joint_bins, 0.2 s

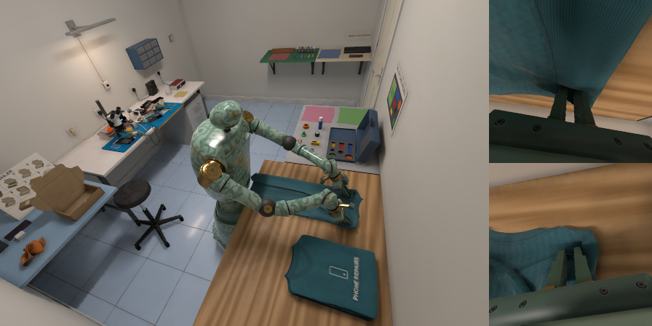R joints 69 6 -49 48 50 -72 -134, 738 -108 820, 55 8 -83, 13 -99 -2, 13. L joints 71 5 -57 49 52 -71 -130, 731 76 821, 56 -9 -82, 16 99 0, 13. Torso joints 268. Base. Camera 603 -855 1884, -34 66 -67, 93 34 -14

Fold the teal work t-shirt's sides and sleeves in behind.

128 128 128 128 128 128 129 32 127 131 129 131 129 128 127 29 128 128 128 128
